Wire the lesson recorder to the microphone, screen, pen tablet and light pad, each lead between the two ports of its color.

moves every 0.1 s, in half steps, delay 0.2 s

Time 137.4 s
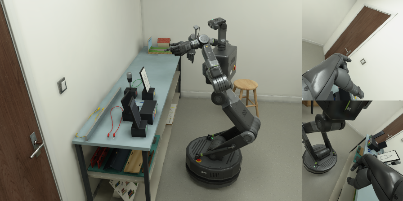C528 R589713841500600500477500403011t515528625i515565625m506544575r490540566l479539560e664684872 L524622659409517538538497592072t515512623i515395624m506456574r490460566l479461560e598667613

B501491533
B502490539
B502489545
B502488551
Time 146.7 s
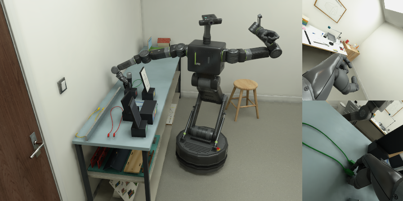C528 R434762806500600500598500480011t515528624i515565625m506544575r490540566l479539560e479690821 L691621680462517409407496538016t517475606i517431607m506456574r490460566l479461560e737667755

Rt500500499
hold
R500498500
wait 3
Rt500503500i500496500
hold
Ri500496500
Rt500503500i500496500
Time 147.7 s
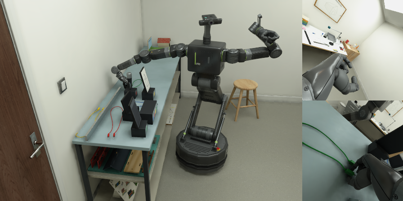C528 R434762806500600500598500480010t515528624i515564625m506544575r490540566l479539560e479690822 L691621680462517409407496538016t517475606i517431607m506456574r490460566l479461560e737667755

Ri501496500
Rt500503500i501496500
Rt500503500i501495500
hold
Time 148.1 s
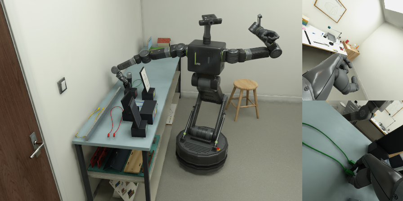C528 R434762806500600500598500480004t515532624i516559625m506543575r490540566l479539560e479690822 L691621680462517409407496538016t517475606i517431607m506456574r490460566l479461560e737667755

Rt500503499i500495498
Rt501515495i502485493m500500497r500500498l500500498
Rt503526489i505475487r500500497
Rt504529487i506474486m500500497r500500497l500500497
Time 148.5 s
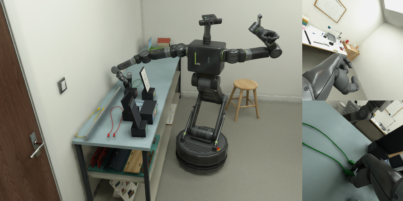C528 R434762806500600500598500480001t515533624i516556626m506543575r490540566l479539560e479690822 L691621680462517409407496538016t517475606i517431607m506456574r490460566l479461560e737667755

Ri505474486m500500497r500500497
Rm500500497r500500497l501500497
Rm500500497r500500497
Rm500500497r500500497l501501498
